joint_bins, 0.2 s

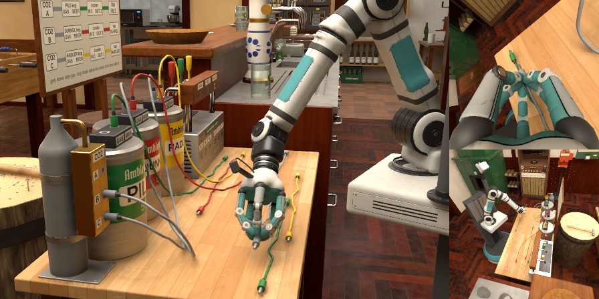R joints -48 19 128 80 43 47, 257 470 71, -29 67 -68, 27 -62 -73, 10, tips 0 -12 142, 9 -3 142, 10 9 144, -10 8 144, -9 -4 142. Torso joints 513. Base. Camera -281 1355 547, 56 -79 -27, -82 -58 0

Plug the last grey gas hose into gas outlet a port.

128 128 128 128 128 128 0 128 128 128 128 128 128 128 128 128 128 128 128 128 128 128 128 128 128 128
